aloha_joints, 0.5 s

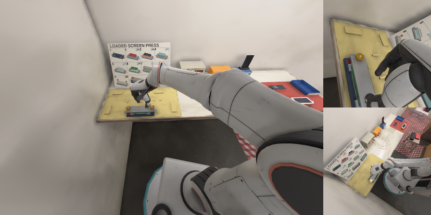R joints -37 -6 119 16 41 -53, 423 369 88, 1 0 -100, 46 89 0, 30, tips 21 30 176, 21 103 178, 9 61 105, -14 57 93, -30 55 85. Torso joints 388. Base. Camera 15 171 588, 62 12 -78, 18 -98 0
[-0.647, -0.097, 2.071, 0.272, 0.709, -0.930, 0.22, 0.021, 0.030, 0.176, 0.021, 0.103, 0.178, 0.009, 0.061, 0.105, -0.014, 0.057, 0.093, -0.030, 0.055, 0.085, 0.388, 0.000, 0.000, 0.000]

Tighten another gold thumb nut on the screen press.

[-0.535, -0.004, 1.973, 0.408, 1.012, -1.564, 0.23, 0.021, 0.030, 0.176, 0.021, 0.102, 0.178, 0.009, 0.062, 0.105, -0.014, 0.057, 0.093, -0.030, 0.055, 0.085, 0.388, 0.000, 0.000, 0.000]
